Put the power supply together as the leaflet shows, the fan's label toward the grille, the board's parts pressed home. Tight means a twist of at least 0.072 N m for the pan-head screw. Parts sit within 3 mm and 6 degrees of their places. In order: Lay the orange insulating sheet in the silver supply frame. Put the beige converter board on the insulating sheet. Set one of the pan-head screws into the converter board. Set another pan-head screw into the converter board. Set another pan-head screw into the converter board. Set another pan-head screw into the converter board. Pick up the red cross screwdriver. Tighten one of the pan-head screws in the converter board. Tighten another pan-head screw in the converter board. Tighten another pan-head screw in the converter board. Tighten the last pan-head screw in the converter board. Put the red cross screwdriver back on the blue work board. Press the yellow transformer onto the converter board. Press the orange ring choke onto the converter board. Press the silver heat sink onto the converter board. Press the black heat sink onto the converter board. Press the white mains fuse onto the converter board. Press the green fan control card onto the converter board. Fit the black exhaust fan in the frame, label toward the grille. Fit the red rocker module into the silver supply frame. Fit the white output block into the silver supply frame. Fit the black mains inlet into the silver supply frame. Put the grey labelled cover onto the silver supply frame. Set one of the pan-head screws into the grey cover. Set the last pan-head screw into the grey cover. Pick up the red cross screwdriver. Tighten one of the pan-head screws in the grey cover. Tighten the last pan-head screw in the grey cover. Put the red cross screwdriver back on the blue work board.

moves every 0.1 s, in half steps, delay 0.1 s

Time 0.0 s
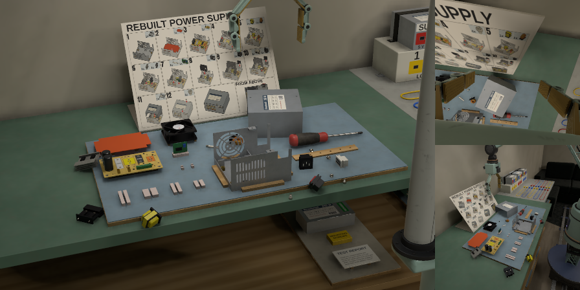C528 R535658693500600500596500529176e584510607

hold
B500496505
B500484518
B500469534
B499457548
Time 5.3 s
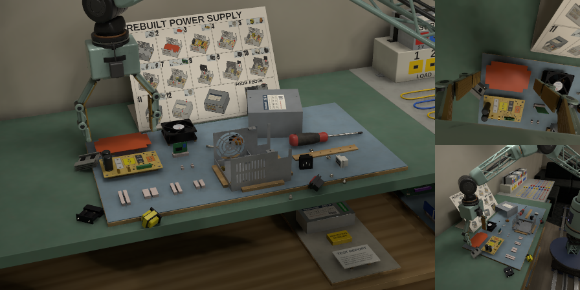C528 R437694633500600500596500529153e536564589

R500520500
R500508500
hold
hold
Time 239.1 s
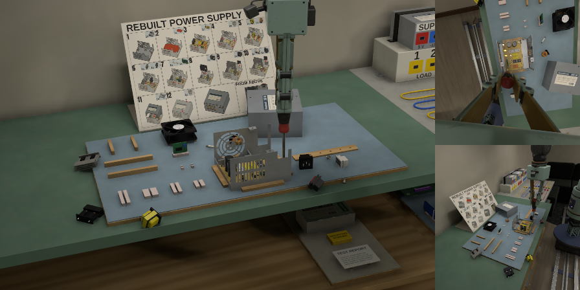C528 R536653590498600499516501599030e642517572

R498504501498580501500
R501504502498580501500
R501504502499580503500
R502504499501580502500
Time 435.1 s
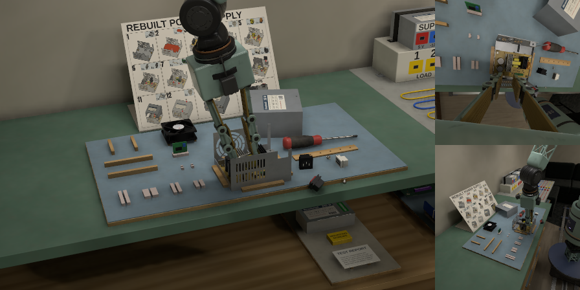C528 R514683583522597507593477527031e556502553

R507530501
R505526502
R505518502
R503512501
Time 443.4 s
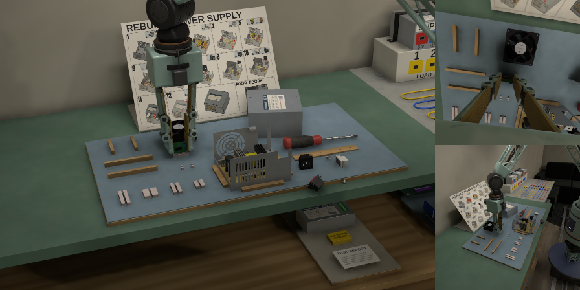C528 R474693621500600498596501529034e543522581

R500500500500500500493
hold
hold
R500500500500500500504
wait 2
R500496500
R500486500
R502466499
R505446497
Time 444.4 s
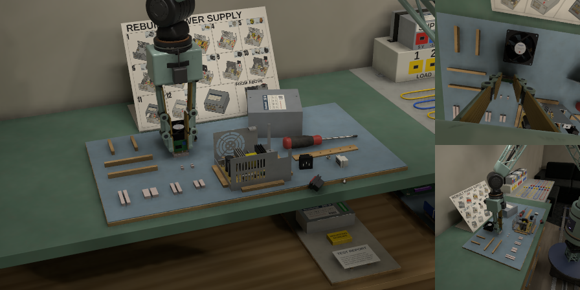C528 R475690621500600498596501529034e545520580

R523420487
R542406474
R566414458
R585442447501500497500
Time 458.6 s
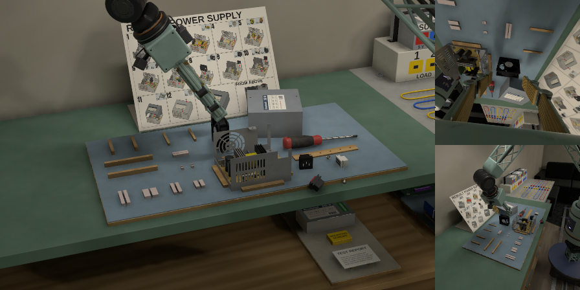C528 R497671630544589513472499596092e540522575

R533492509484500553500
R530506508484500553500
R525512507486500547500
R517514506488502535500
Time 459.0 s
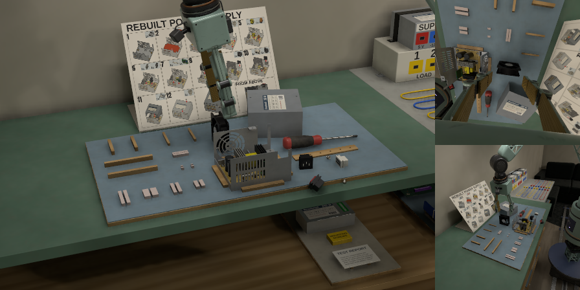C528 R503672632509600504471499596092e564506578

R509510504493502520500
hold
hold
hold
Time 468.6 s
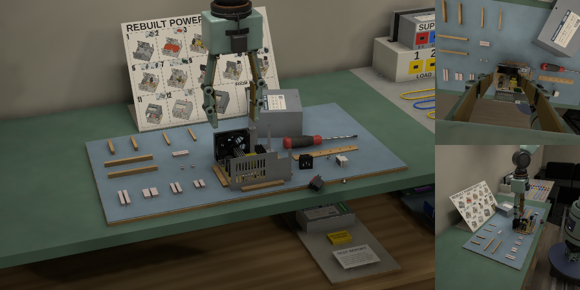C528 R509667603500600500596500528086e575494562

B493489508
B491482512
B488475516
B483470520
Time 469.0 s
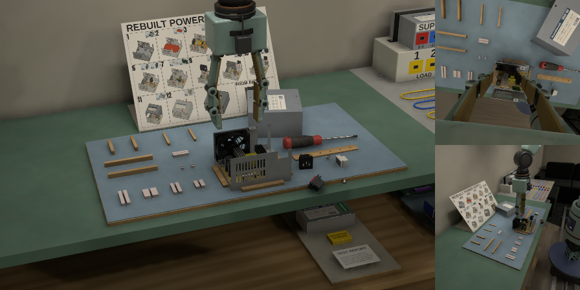C528 R512668601500600500595500531086e581494562

B480465524
B477460527
B473456529
B470452532
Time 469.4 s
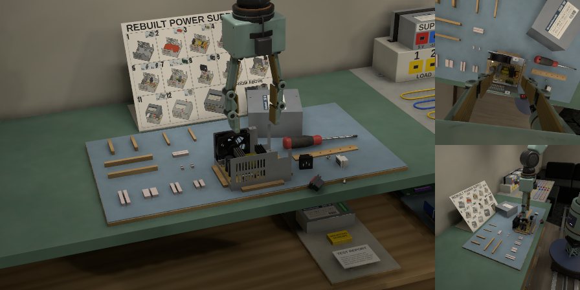C528 R524668596501600500592500538086e597494562

B466449535
B462447537
B460446538
B457446539
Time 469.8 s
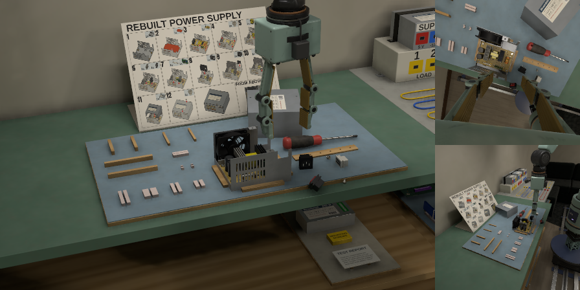C528 R544667587500600500588500548086e620494561

B454446540
B452447541
B451449541
B451451540
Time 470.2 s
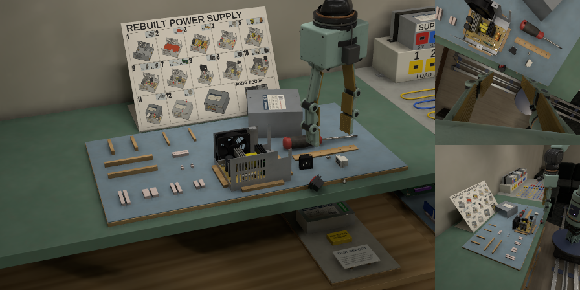C528 R568668577500600500581500558086e647494560

B450454538
B450458536
B452461535
B455465533
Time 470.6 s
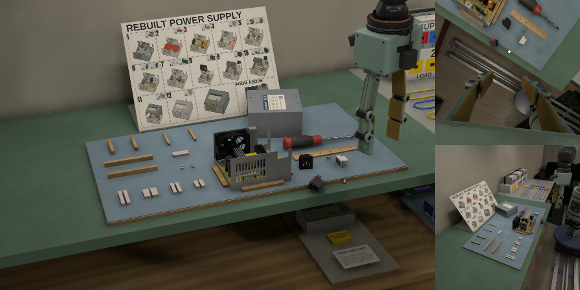C528 R592667567500600500574500567086e673494558

B458469531
B462473527
B465477524
B470482521
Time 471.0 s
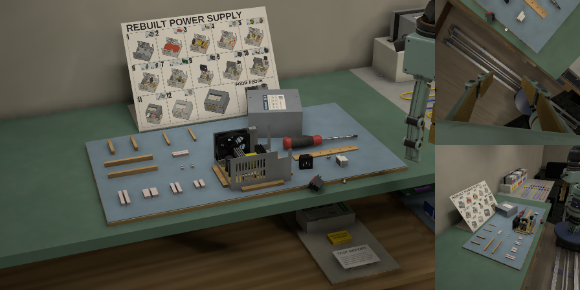C528 R613667559500600500568500574086e693494557

B476485517
B482489512
B487493508
B493496505
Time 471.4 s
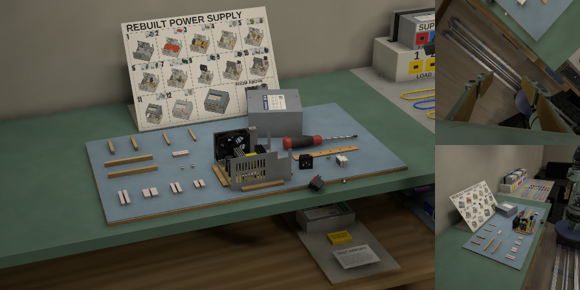C528 R624667555500600500564500577086e702494557

hold
hold
hold
hold
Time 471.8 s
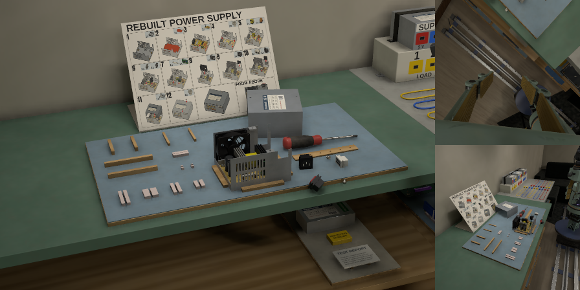C528 R625668554500600500564500577086e703494557

hold
R485506506502492499500
R467512512505482497482
R444520518509466495500
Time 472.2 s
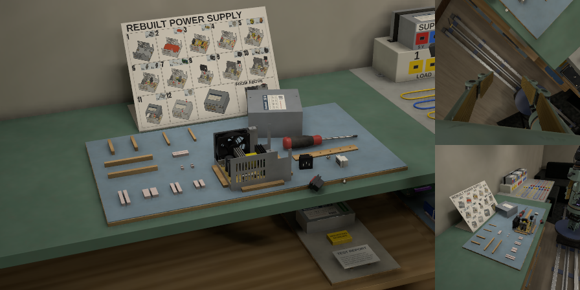C528 R623668555501600501560499580086e699496557

R426524524512452493461
R421530527515446494500
R424530525517444497478
R429524524519442501500
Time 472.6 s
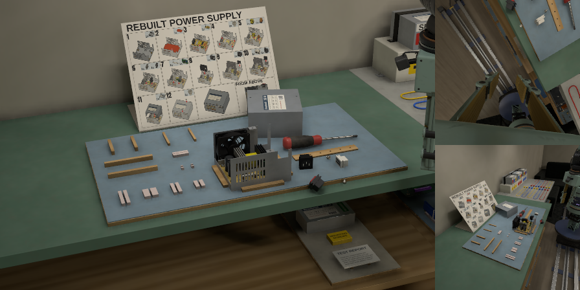C528 R607674560505599510528489595042e684506555

R429524524520442503500
R430522523519440505500
R432522522517440506500
R434522521518440508500
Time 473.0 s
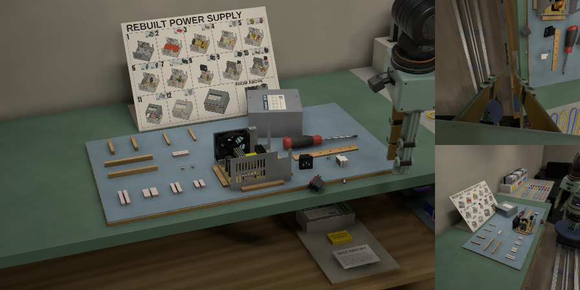C528 R592679565498597523484477596038e676513552

R430524522518440511500
R428524523517442513500
R424524525515442514500
R422526524513442515500
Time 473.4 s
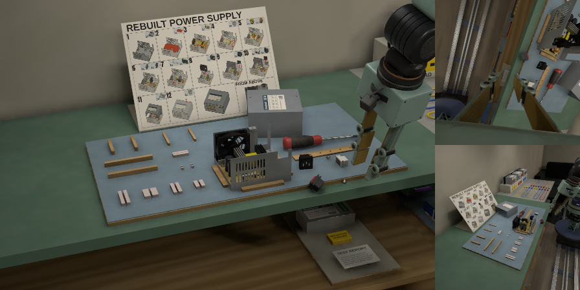C528 R576684570481594529447465577038e670518552

R423526526511446515500
R439520518508460514500
R459510512504474511500
R478502506
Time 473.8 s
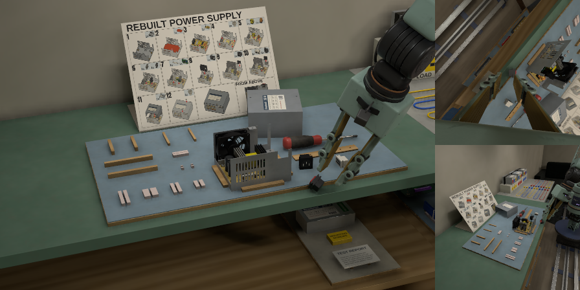C528 R562690575465590526427456552038e665522555

R492498502500496504500
hold
hold
hold
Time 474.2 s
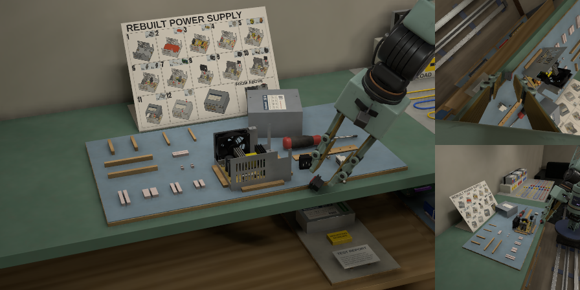C528 R560690575462589525426454549038e665522556

hold
hold
hold
hold
R496504505498502497500
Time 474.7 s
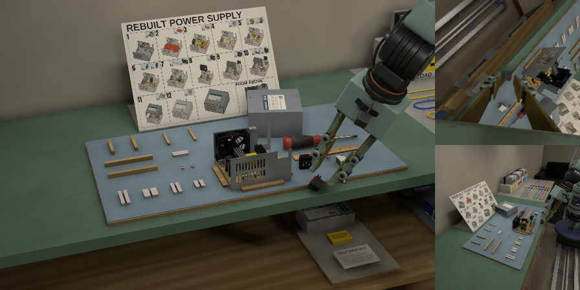C528 R560690575462589525426454549038e666522556

R491512508497504495500
R486526508
R486534508
R489528509
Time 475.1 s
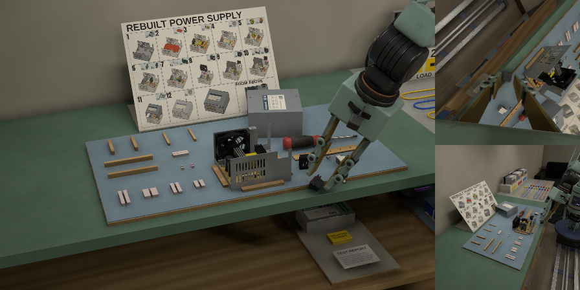C528 R557695576465590525426457551038e661526557

R492514507
hold
R500502500
hold
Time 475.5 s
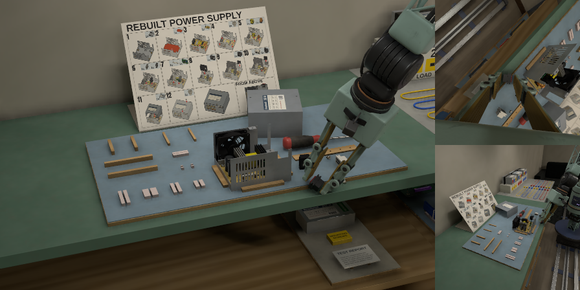C528 R557697577464590525426457551038e660528558

R500500500500500500481
hold
hold
hold
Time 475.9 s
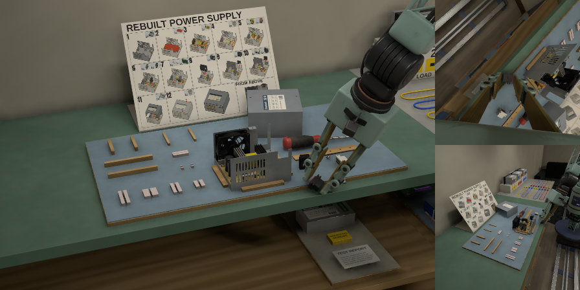C528 R557697577464590525426457551028e660528558

hold
hold
hold
R500500500500500500493
R500500500500500500504
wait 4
R500496500
R500486500
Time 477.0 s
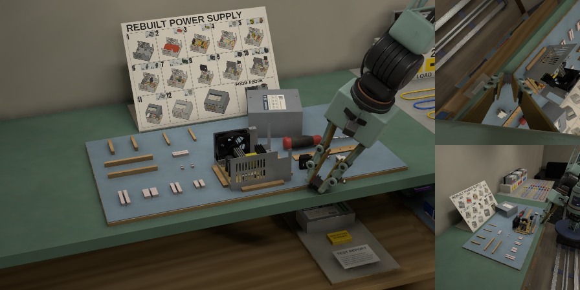C528 R557696577464590525426457551025e660528558

R500460504495506498500
R500436509489512497500
R492434523484516495500
R480446537481520495500
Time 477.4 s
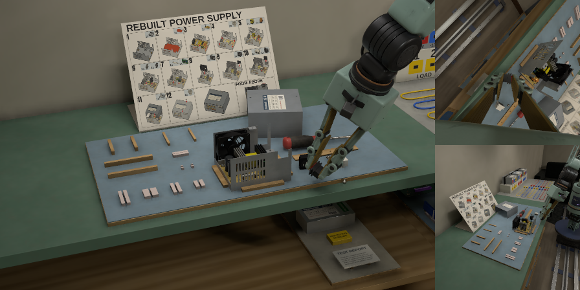C528 R556685580467592522430461560025e665522561

R473454545479522496500
R462454558476524498500
R446458579472530500500
R435468592469532502500
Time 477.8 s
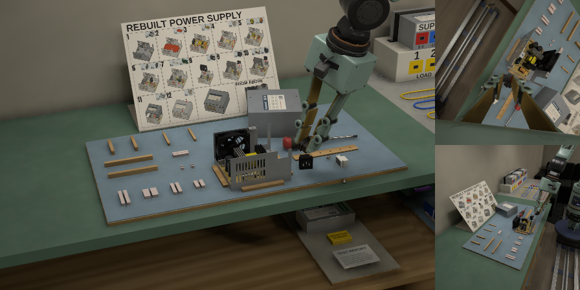C528 R547675593474596510442476578025e664524573

R430474595467534507500
R429484593469536511500
R429494586468536513500
R446506563476526511500
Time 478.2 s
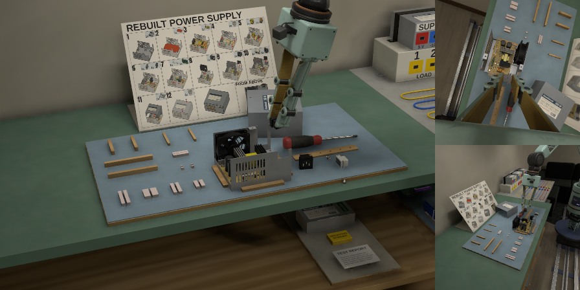C528 R532671612472596494466496594025e658535591

R473514534487514510500
R493514511498508508500
R499506503
hold
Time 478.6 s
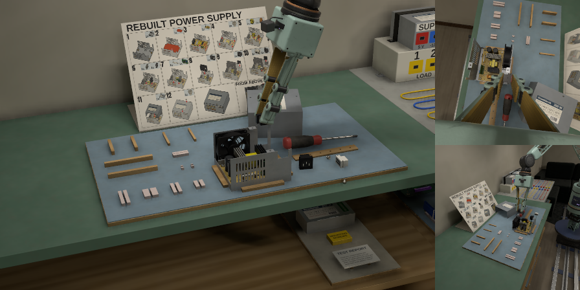C528 R528673616467594490473500596025e657538595

hold
hold
R500502500
hold
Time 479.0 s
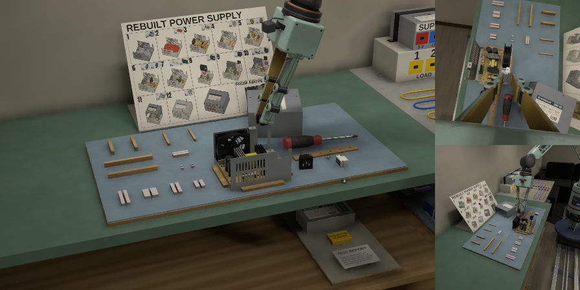C528 R529673616467594491473500596025e657538595

hold
hold
R500506500499500498500
R499510503
R499512503
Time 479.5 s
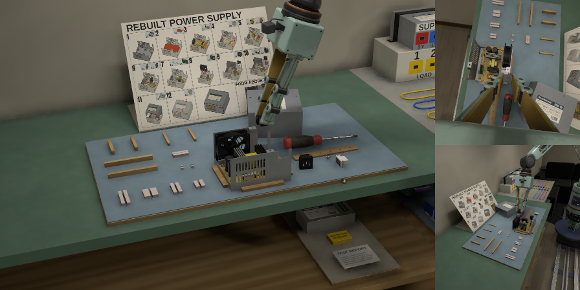C528 R528674616468594490473500596025e656539595

R500508500
hold
hold
hold
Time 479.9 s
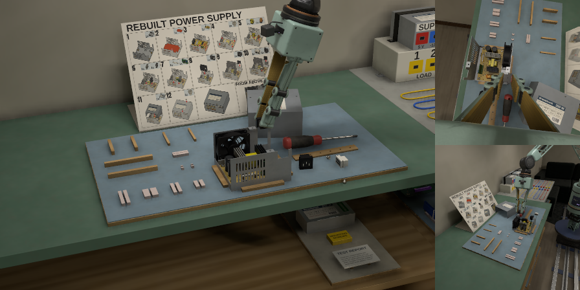C528 R528675616468594490473501596025e656539596

hold
hold
R501502502
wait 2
R501500502500500500500
hold
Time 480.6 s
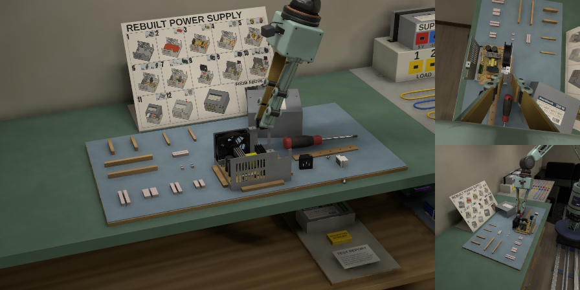C528 R528675616468594490472501596025e656539596

hold
R501502502
R501508502
R501518502
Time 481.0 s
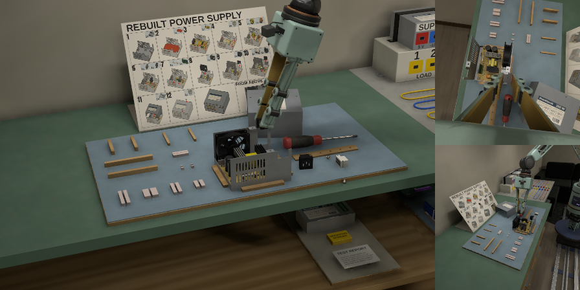C528 R528676616467594490472501596025e655540596

R501526502
R501530502
R501530502
R501534502
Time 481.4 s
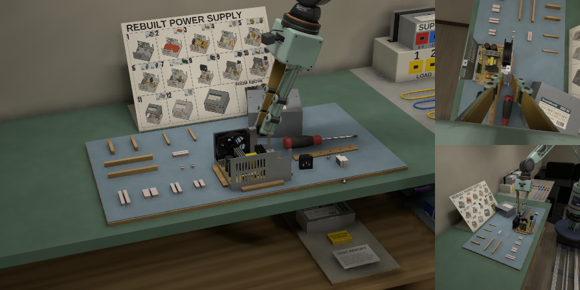C528 R528682616468594490472501596025e654542596

R501532502
R501526502
R501520502
R501514502
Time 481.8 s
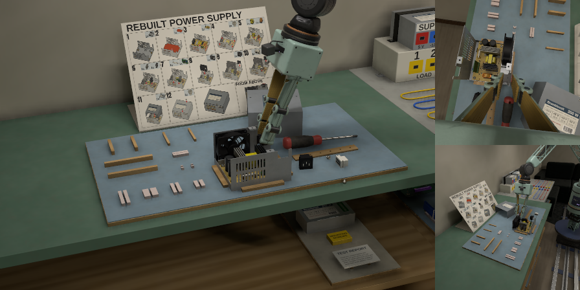C528 R528687616467594490472501596025e652545597

R501510502
hold
hold
R500500500
hold
hold
hold
R500500500
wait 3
R500500500500500500510
R500500500500500500507
hold
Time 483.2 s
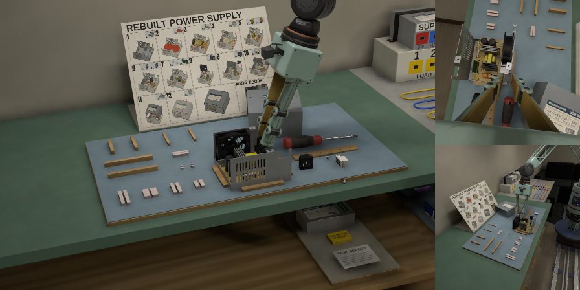C528 R528688616468594490472501596027e652545597

hold
hold
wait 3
R503496501
R504488502
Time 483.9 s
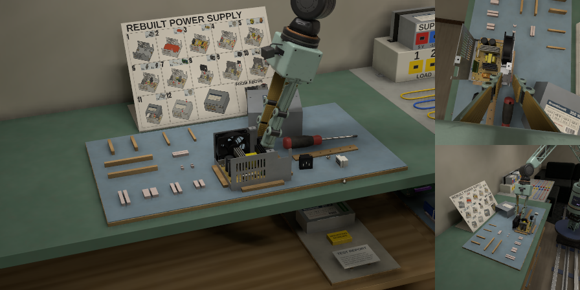C528 R528688616468594490472501596032e652545597

R507474505
R508460507
R507434505
R502412503
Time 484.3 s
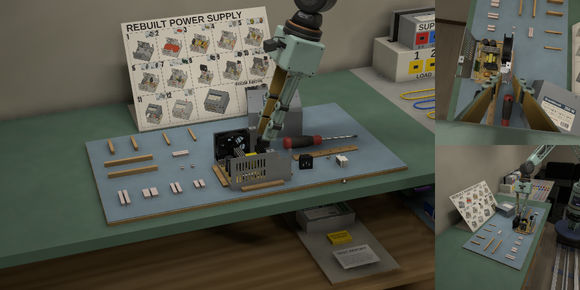C528 R530681617467594490472501596032e656540597

R501420502
R501448502
R500480500
hold
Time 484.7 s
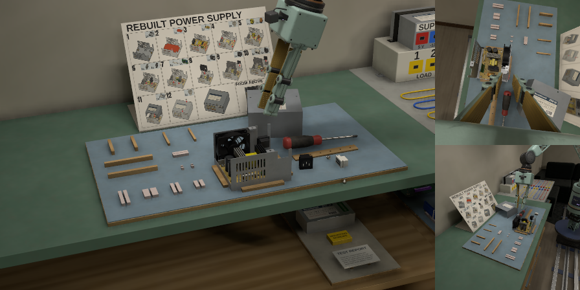C528 R530666618467594490473500596032e659535596

hold
hold
B501501500
R500500500 B508505500
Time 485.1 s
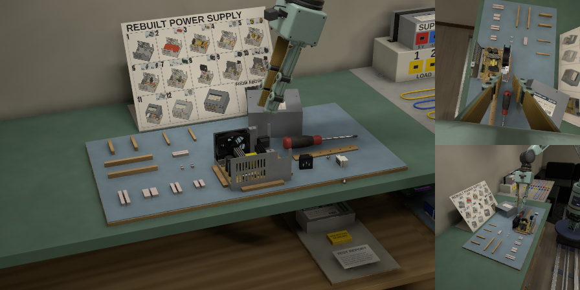C528 R530666618468594490472501596032e659535596

B520510500
B528515500
R497502499499500498500 B526515500
B516509500
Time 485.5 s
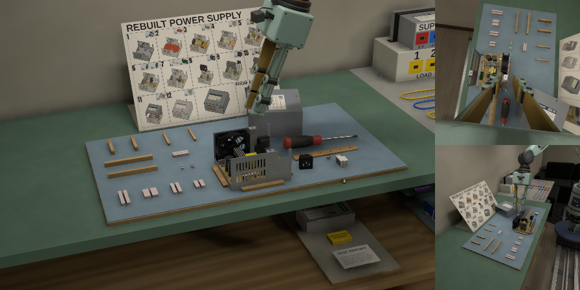C528 R519666614468594490472501596032e648535592

hold
hold
hold
hold
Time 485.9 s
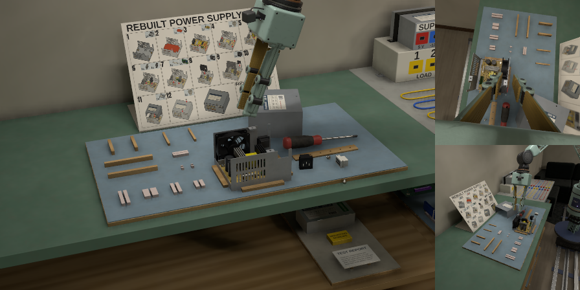C528 R518666614468594490472501596032e647535592

hold
R512504498501508497500
R528512493501516497500
R552518486502530495500
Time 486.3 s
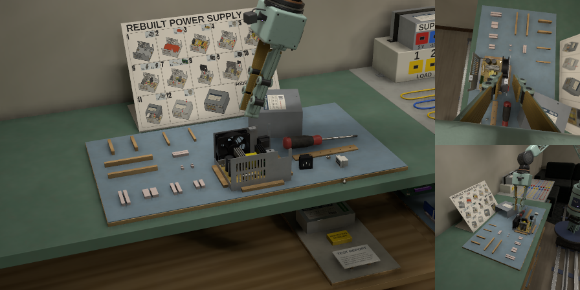C528 R521667613468594492478501598032e648533591

R570524486501544490500
R577528482502550487500
R578528483501552486500
R575528483498554485500
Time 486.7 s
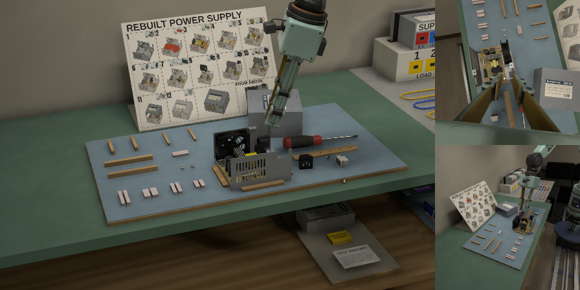C528 R537673610473596502514502599032e654525585

R573526484497556483500
R571526483497556483500
R569526484496556484500
R567524485494556485500
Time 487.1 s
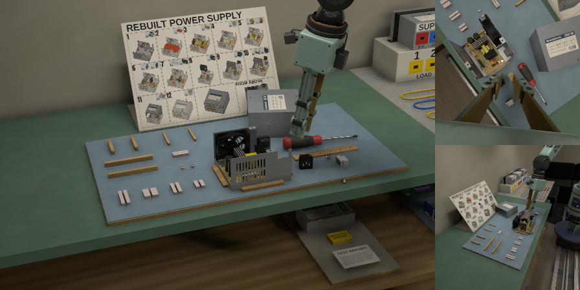C528 R553679607484598508554502584032e656522580

R564526487492558486500
R561526486490556487500
R557526486489556488500
R550526487490554490500
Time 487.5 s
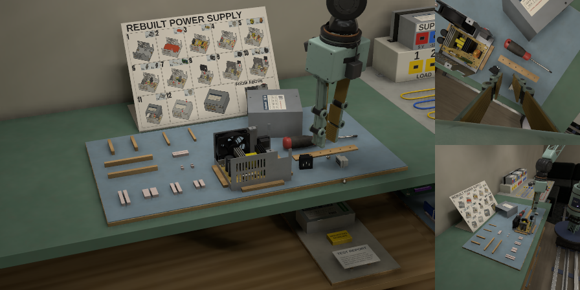C528 R566684604495600506584502554032e657521580

R542524490491548492500
R530518492492536493500
R517512497493522495500
R506506499496510498500
